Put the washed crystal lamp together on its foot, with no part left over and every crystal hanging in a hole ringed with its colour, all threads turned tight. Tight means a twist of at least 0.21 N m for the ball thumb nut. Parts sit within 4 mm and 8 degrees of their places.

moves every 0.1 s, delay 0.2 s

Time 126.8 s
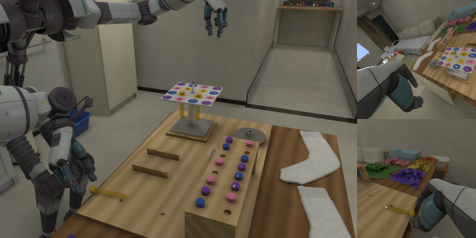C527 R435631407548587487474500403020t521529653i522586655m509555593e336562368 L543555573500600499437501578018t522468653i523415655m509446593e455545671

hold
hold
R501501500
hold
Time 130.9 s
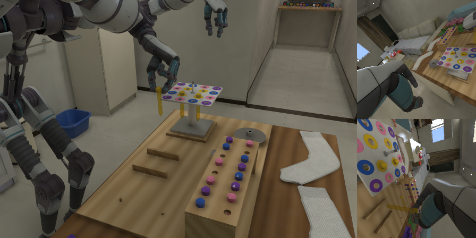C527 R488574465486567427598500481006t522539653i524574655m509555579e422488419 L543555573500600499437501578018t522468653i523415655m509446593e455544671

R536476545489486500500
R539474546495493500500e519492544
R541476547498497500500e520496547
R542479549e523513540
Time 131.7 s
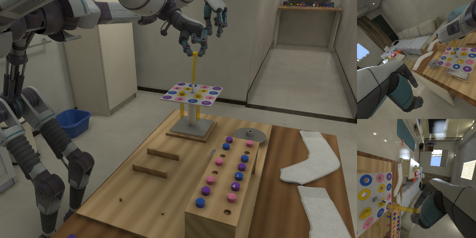C527 R520558502501553415600501502006t522539653i524574655m509555579e441496451 L542555574500600499437501578018t522468653i523415655m509446593e455544671

R507524508e511544501
R501516501e505530497
R499509499t501510497i501491497
Rt501506498i501495498
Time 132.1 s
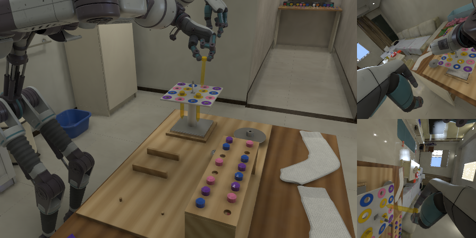C527 R525566507502553415600501502006t522539653i524574655m509555579e446514453 L542555573500600499437501578018t522468653i523415655m509446593e455545671

Rt501505499i501496499m500500501
hold
R500501500m500500502
R500502499501500498500i500494499e500508496
R501506498502500496500e500517492
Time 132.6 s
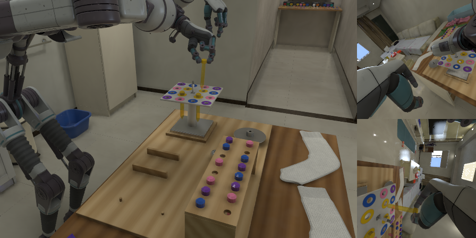C527 R525567507502552415600500503006t522539653i524576655m509555580e446515453 L542555573500600499437501578018t522468653i523415655m509446593e455545671

R501518498e501528492
R500530499e502538495
R500538500i501494498m500500501e502543498
R500537501e501544500
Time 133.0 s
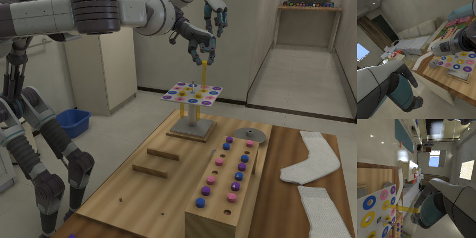C527 R525571506504554416600497503006t522539653i524575655m509555581e447526451 L542555573500600499437501578018t522468653i523415655m509446593e455544671

R500537501i501495498e499543500
R499536501t501506498i501494498e498538500
R500528500i501495499e498529501
R500521500e497527500
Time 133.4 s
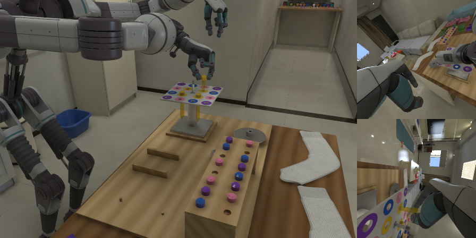C527 R525584506504554416600497502006t522538653i524575655m509555582e447539451 L543555573500600499437501578018t522468653i523415655m509446593e455544671

R500510500e498518500
Rt500505499
hold
hold
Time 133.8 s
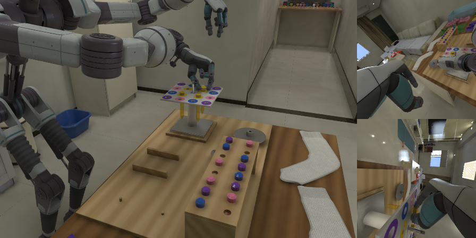C527 R525593506504554416600497502006t522539653i524576655m509555582e446550451 L543555573500600499437501578018t522468653i523415655m509446593e455544671

hold
Rt500502499i500497499
R500499500t501500500i500501500
Rt500499500
R500497500i500501500
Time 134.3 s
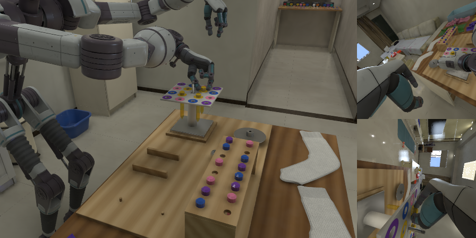C527 R525593506504554416600497503007t521538653i524576655m509555582e446549451 L542555573500600499437501578018t522468653i523415655m509446593e455544671

R500491500t500499500i500501500
R500480499500499500500t500499500i500501500
R499463498501496501500t500495500i499505500
R497449493502492502500t500492500i499508499m500500503e496472479
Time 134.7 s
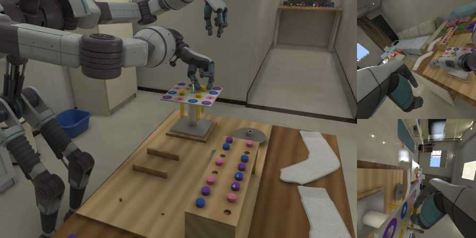C527 R525591506504554416600497503009t522537653i524578655m509555582e446548450 L543555573500600499437501578018t522468653i523415655m509446593e455544671

R494444480503488503500t500494500m499502505e488467460
R491449465504486503500t500497500m499499508e479470444
R488469448504484504500m500497506e467483428
R486491437504483505500m500498505e456497420
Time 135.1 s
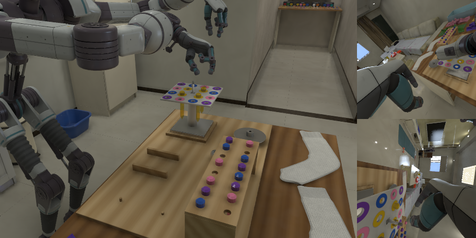C527 R524571502513556418599499515020t522530653i523585655m509556585e442536436 L543555574500600499437501578018t522468653i523415655m509446593e455544671

R486511431503482505500m500500503e446508417
R486522433503481505500e441513424
R486532436502481506500m500501502e437517431
R487536438502481506500e434516438
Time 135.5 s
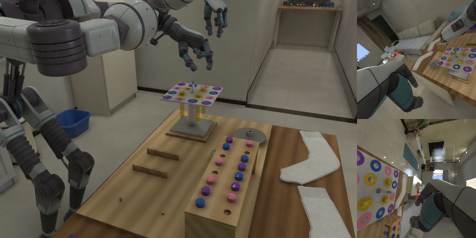C527 R519569478529561426592504539019t521530653i523586655m508554592e422537405 L542555573500600499437501578018t522468653i523415655m509446593e455544671

R488540440502480506500m500500501
R489542441502480507500
R490544442502481507500
R491545443501481506500e445505470
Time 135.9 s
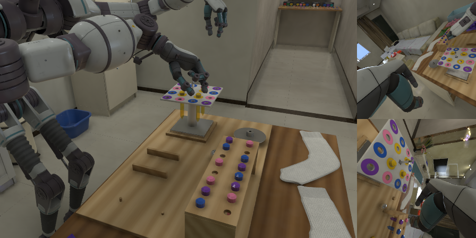C527 R515581458541564435580509559019t521530653i523586655m509555593e403542388 L542555573500600499437501578018t522468653i523415655m509446593e455544671

R492548445500482506500e452502476
R494548446500483506500e463498483
R497550449500484506500
R502548453500486504500
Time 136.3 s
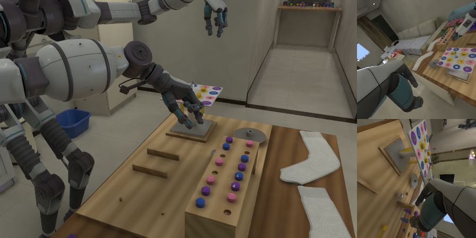C527 R511600434551569449558515580019t521530653i523586654m509554593e378545374 L542555573500600499437501578018t522468653i523415655m509446593e455544671

R511543463500491503500
R518537473500495502500
R518527484
R513519490
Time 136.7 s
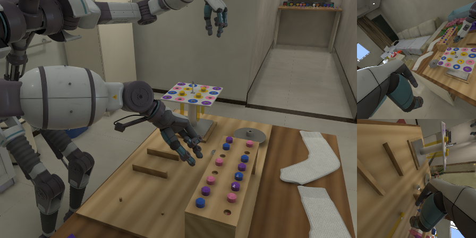C527 R514618417555572458544518588019t522530653i523586654m509554593e376546373 L542555573500600499437501578018t522468653i523415655m509446593e455544671

R506509496
hold
hold
R500499500
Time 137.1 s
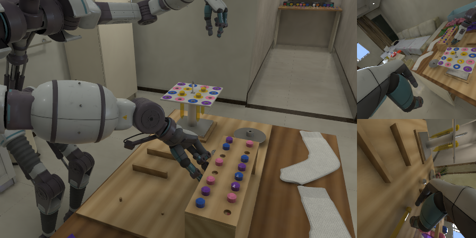C527 R518625413555572459542518589019t522530653i523586654m509554593e378549375 L543555573500600499437501578018t522468653i523415655m509446593e455544671

hold
R502502498t500503500i500498500e503498501
R505506496t500506500i500494500e505499502
R509510494t500509500i501491500
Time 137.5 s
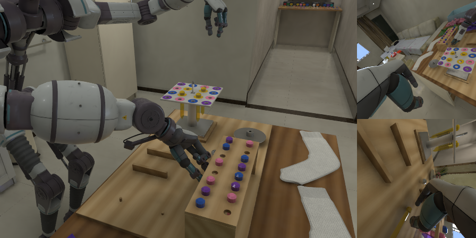C527 R518625413555572459543518589019t522530653i523586654m509554593e379548375 L542555573500600499437501578018t522468653i523415655m509446593e455544671

R511514492t500501500i500499500
R511513492t500504499i500496499m500500498
R509512493499500499500t500499500i500499500m500500499
R506508496t500502501i500497501m500500501
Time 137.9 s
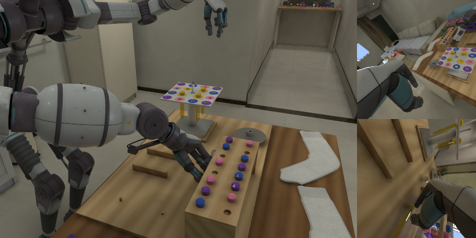C527 R522629410555572458543518589010t522536653i524580655m509554593e382550376 L542555573500600499437501578018t522468653i523415655m509446593e455544671

Rt500502501i500498501m500500501
Rt500504500i500498500
Rt500504499i501495499m500500499
Rt500508498i501491498m500500496
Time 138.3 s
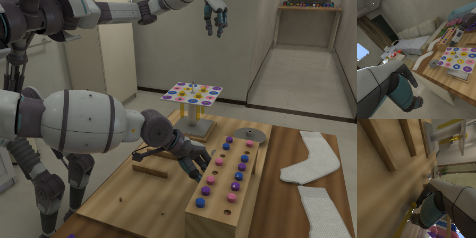C527 R524632409556571458543519589007t522538653i523577655m509554593e383551377 L542555573500600499437501578018t522468653i523415655m509446593e455544671

Rt501511497i502488497
Rt500499501i500503501m500500501
R498499499
R496500499
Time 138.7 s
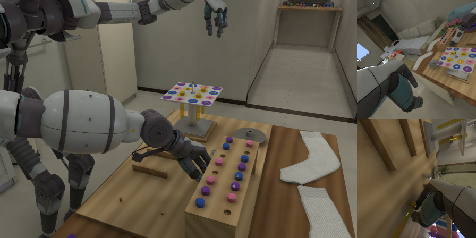C527 R524632409556571458543519588000t522547651i525567653m509554590e383551377 L542555573500600499437501578018t522468653i523415655m509446593e455544671

R495500499
R494500500
R493500500501500501500
R493500500
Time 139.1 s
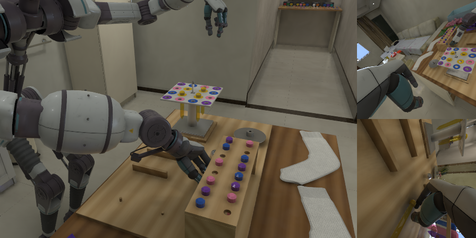C527 R522632409556571458543519588003t522541653i524576655m509554593e381551376 L542555573500600499437501578018t522468653i523415655m509446593e455544671

R494501499i499500500
R494501499
R494501499
R494500499i500499499
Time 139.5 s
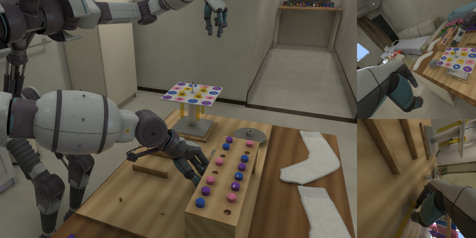C527 R520632409555572458543518589004t522541653i524576655m509554593e379551375 L542555573500600499437501578018t522468653i523415655m509446593e455544671

R494500500
R494500500
R494500500
R494500499
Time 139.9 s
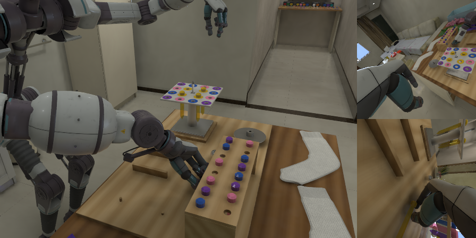C527 R517632409555572458543518589003t522541653i524575654m509554593e377551374 L542555573500600499437501578018t522468653i523415655m509446593e455544671

R494500499e496497498
R494500499i500500501e496497498
R494500499e495498498
R493500499e495500498
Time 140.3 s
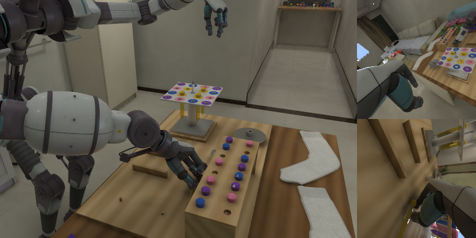C527 R515632408555572458543518589003t522541653i524575654m509554593e375550373 L542555573500600499437501578018t522468653i523415655m509446593e455544671

R493500500e495500498
R494500500e495499498
R494501499
R494501499i500500499
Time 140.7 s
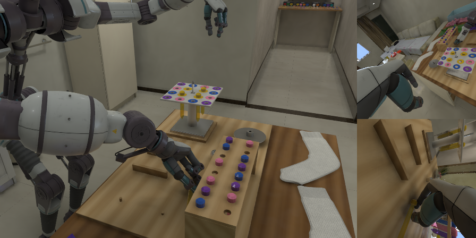C527 R512632408555572458543518589003t521541653i524575655m509554593e373550373 L542555573500600499437501578018t522468653i523415655m509446593e455544671

R493502499
R495502499
hold
hold
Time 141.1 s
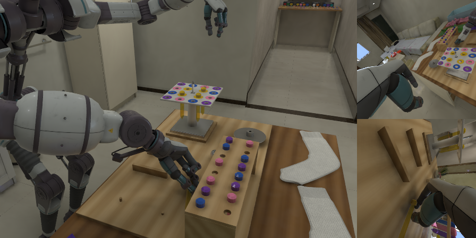C527 R510631408556572458543518589003t521541653i524575655m509554593e371550372 L542555573500600499437501578018t522468653i523415655m509446593e455544671

R499498502t501498499i500501500
R497494504t501493499i500505500
R492487508t501489499i499510500
R488481510500501500500t500489500i499510500
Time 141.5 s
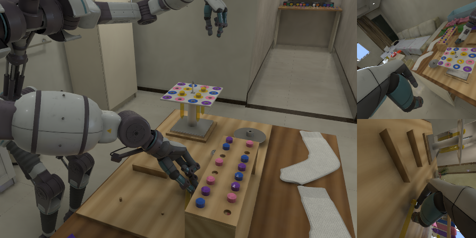C527 R509631408555572458543518589004t521541653i524576654m509554593e370550372 L543555573500600499437501578018t522468653i523415655m509446593e455544671

R489482511501506500500t500494501
R492488510502512500500
R498494511503520499500
R502495511503526498500
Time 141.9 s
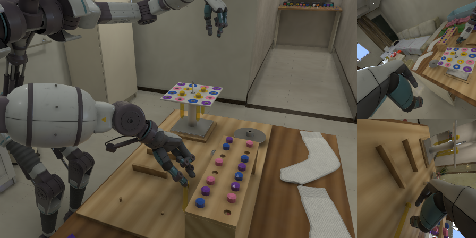C527 R505625412553573456547518586020t522529653i523586654m509554593e367549371 L542555573500600499437501578018t522468653i523415655m509446593e455544671

R504497512504530498500e516525510
R505497511504532497500e521523512
R506498511504532496500
R506499511503531496500
